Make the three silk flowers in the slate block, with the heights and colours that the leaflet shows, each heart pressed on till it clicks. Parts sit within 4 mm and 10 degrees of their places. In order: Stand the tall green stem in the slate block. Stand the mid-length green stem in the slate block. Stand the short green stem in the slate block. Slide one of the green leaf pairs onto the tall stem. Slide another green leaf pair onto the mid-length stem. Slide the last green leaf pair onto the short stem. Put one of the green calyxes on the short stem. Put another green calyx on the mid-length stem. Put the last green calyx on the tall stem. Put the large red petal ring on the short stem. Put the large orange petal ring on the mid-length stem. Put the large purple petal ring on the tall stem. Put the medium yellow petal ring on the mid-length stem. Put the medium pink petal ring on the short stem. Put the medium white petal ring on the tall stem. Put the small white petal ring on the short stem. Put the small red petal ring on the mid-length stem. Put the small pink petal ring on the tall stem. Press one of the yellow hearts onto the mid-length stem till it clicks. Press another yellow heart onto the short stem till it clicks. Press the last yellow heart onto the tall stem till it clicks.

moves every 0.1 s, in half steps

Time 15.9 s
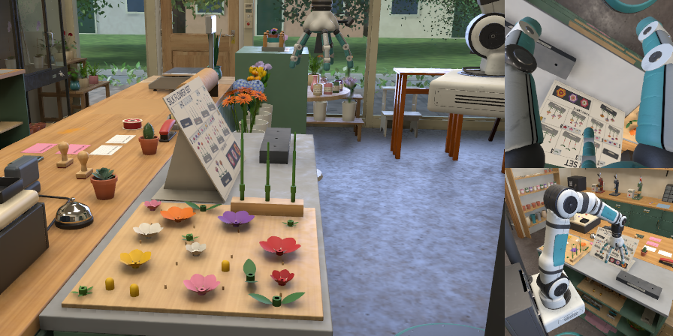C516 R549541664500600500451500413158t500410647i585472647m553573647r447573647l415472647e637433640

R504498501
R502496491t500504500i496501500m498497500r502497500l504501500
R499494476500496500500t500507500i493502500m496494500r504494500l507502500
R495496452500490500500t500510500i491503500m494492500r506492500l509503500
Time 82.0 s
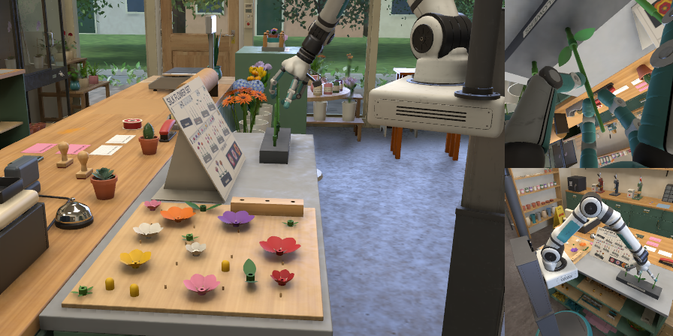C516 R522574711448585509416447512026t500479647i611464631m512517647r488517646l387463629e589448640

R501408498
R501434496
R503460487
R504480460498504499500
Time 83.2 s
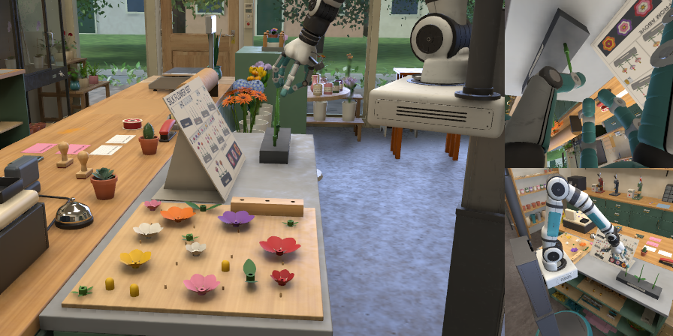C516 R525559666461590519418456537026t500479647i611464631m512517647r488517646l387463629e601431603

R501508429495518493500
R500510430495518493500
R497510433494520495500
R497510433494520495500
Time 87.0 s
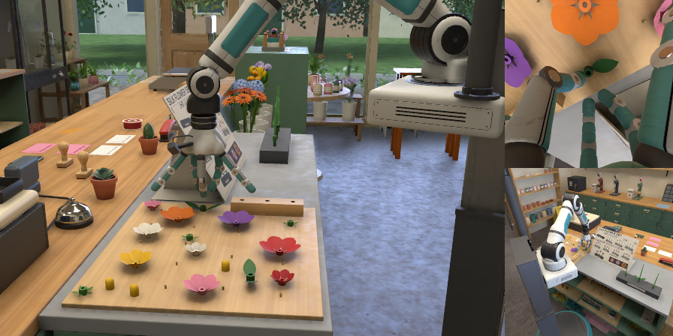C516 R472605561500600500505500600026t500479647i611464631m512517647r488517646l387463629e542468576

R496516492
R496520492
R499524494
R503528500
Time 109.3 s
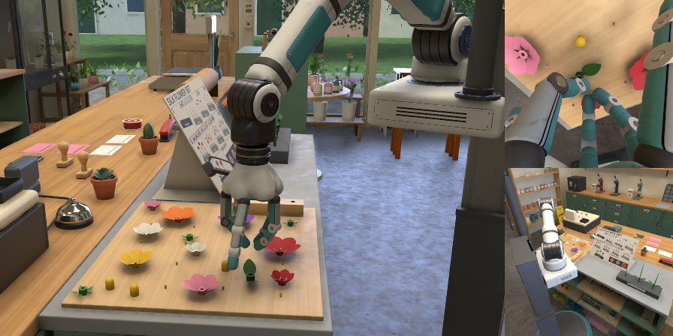C516 R501601479500600499600500501010t500488645i606466635m508511646r492511646l395466636e558476536

Rt500501499i505498495m499499499r501499499l493498495
R500500500t500499501i506498495m500500501r500500501l495499496
Rm500500501r500500501
hold
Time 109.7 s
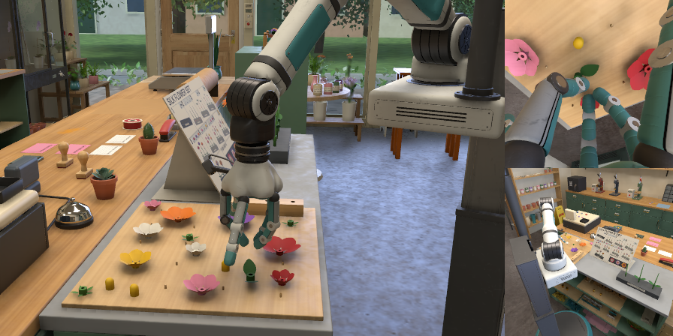C516 R500601479500600500600500501011t500487646i610464632m508511647r492511647l388464630e558476537

Rt500498501m501501500r500501500
R506500489500502500500t500495500i503499497m503504500r498503500
R512506476500504500500t500492500m504506500r496506500
R511514468500506500500t500494500
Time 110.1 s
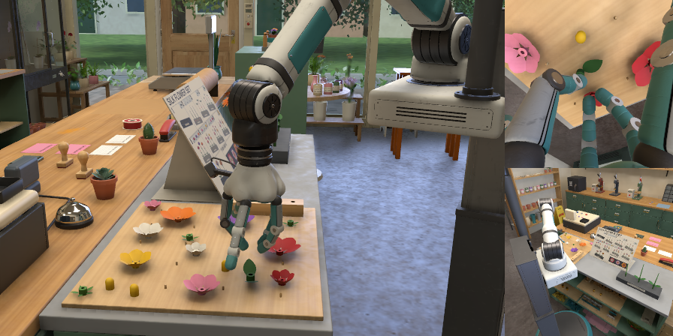C516 R502602476500600500600500499020t500481647i611464631m511514647r490514646l387464630e559477535

R507518467500508500500
R505516478
Rm501501500
hold
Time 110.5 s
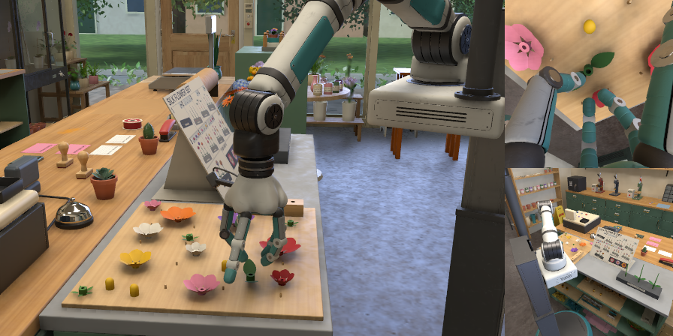C516 R502605472500600500600500496025t500479647i611464631m512517647r488517647l387464630e559482532

hold
R496504505
R492512506500502500500
R491518508
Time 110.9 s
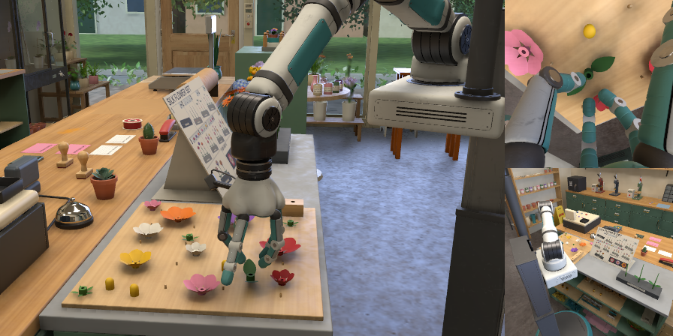C516 R501606472501600500600500495026t500479647i611464631m512517647r488517647l387464630e558483532

R494520508499502502500
R498526506
R500528503
R502526501
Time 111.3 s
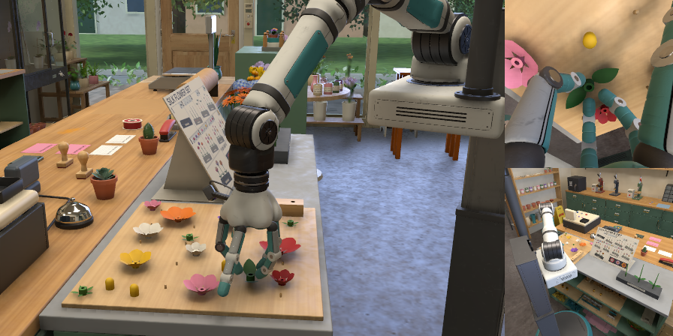C516 R500612473500600500600500494026t500479647i611464631m512517647r488517647l387464630e556486532

R502520501
R502510501
hold
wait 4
R504500501
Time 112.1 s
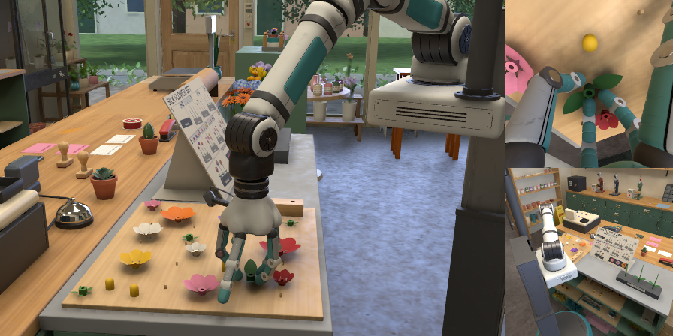C516 R500614473500600500600500494026t500479647i611464631m512517647r488517647l387464630e556488531

hold
hold
hold
Rt500504500m498497500r502497500
Rt500506500m497496500r503496500
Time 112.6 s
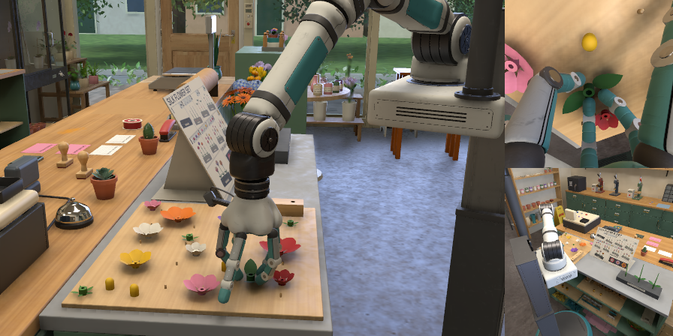C516 R500614473500600500600500494024t500480647i611464631m512516647r489516647l387464630e556488531

Rr503496500
Ri501500499
Rt500505497m497497498r502497498l501500501
Rt500506497i498501502m497496498r503496498l504501504
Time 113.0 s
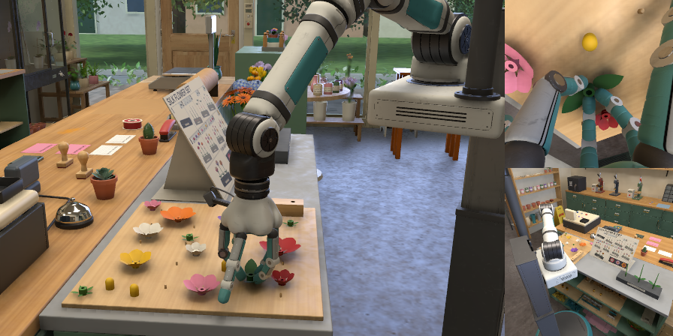C516 R500615473500600500600500494014t500485646i611464631m509512646r491512646l388464630e556488531

Ri496501503l506502505
Ri496501504l506502505
Ri496501503l505501504
Ri495502504l506502504
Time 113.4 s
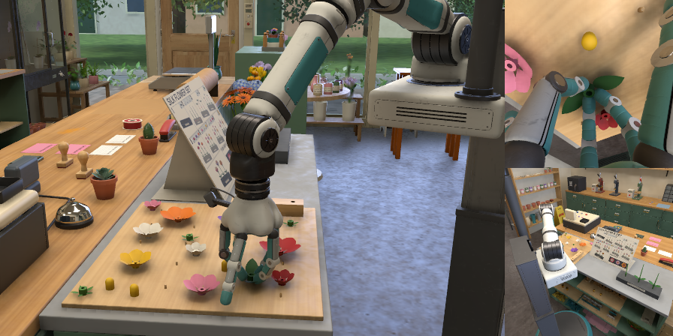C516 R500615473500600500600500494012t500486646i606465635m508511646r492511646l394466635e556488531

Rl505502504
Ri496501503
Ri497501502l504501503
R502486501l502501501
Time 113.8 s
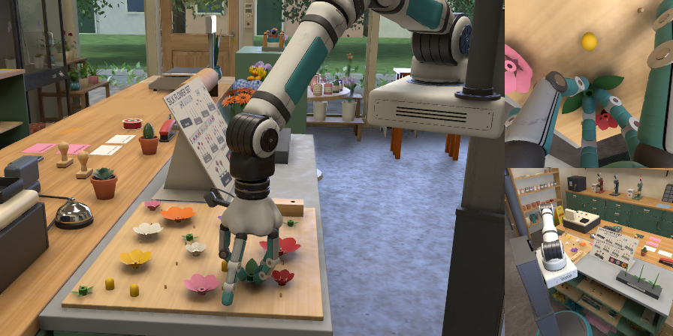C516 R500615473500600500600500494012t500486646i601467639m508511646r492511646l400467639e556488531

R502466501
R502448507500502500500i498501501l501500500
R502440517500506500500l502500501
R504436542500514500500
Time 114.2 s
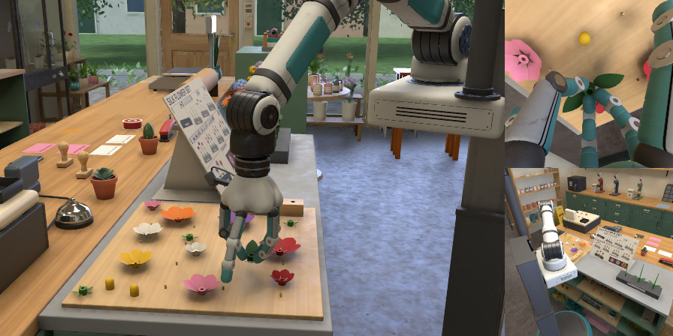C516 R500604475500600500600500491012t500486646i599468640m508512646r492511646l402468640e558481534

R508436576500522500500i498500501r501498499
R509442606500530500500
R511450620501538498500
R511456625501544498500
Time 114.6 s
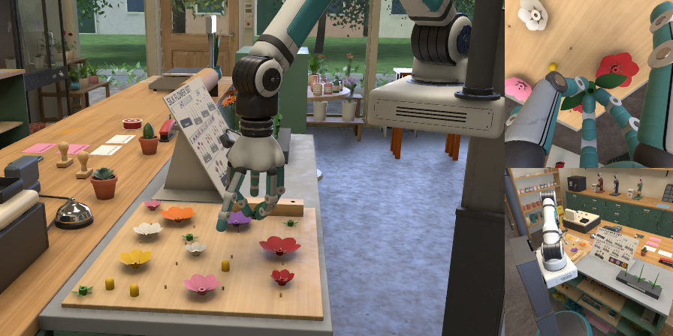C516 R502592498500600499594500466011t500486646i597468641m508512646r493510645l402468641e561463546

R510460627501548498500
R510464627501552498500
R512468628501556498500
R512470628500560500500
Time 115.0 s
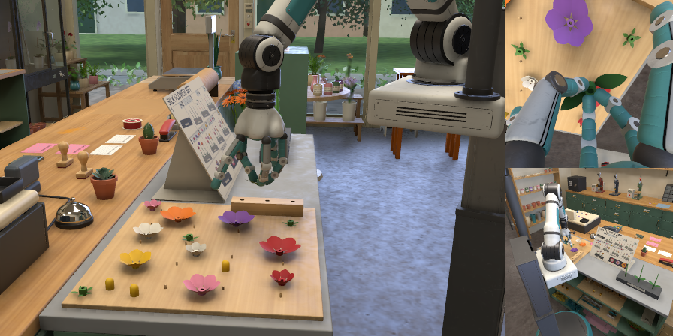C516 R504585526500600499573499432011t500486646i597468641m508512646r493510645l403468641e565450561

R511470630500562500500
R512472631501564498500
R512474631501566498500
R512474628500568500500
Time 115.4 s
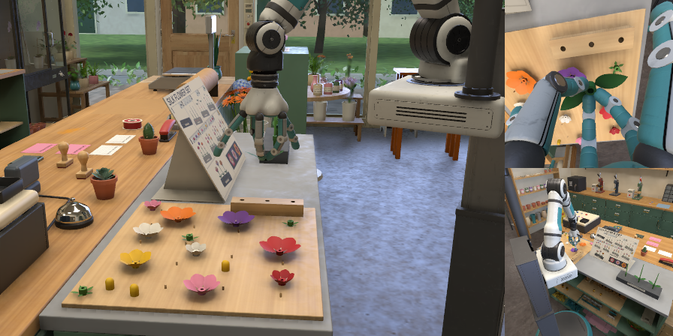C516 R507579554499600498533498406011t500486646i597468641m508512646r493510645l403468641e572442576

R512476628500570500500
R511476630501570498500
R511478630501570498500
R511478630502572501500
